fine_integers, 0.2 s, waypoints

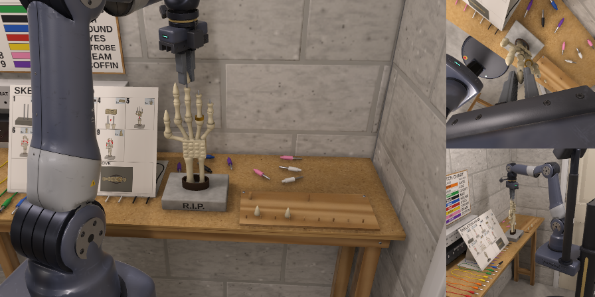R 502 -37 344, 0 0 -100, 93 -36 0, 14. Base. Camera -329 -404 674, 82 28 -50, 31 -95 -1
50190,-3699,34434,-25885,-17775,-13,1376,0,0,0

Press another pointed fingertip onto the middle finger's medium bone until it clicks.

50181,-3713,33988,-25884,-17785,-18,0,5,24,0
